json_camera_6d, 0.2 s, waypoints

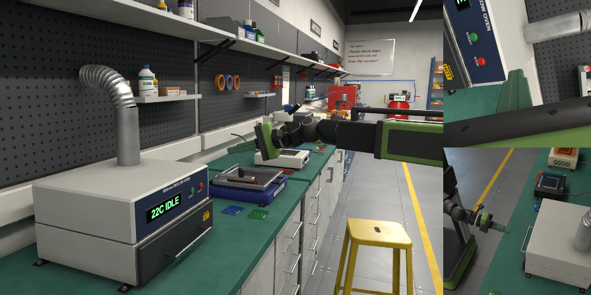R 34 9 1117, -90 24 36, -27 -96 -6, 0. Camera 481, 0 -98 -18
{"arm": {"position": [0.034, 0.009, 1.117], "rotation": [-0.332, 0.149, -0.932, -0.273, -0.960, -0.057], "gripper": 0.000}}

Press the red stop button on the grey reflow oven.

{"arm": {"position": [0.034, 0.036, 1.122], "rotation": [-0.332, 0.149, -0.931, -0.273, -0.960, -0.056], "gripper": 0.000}}
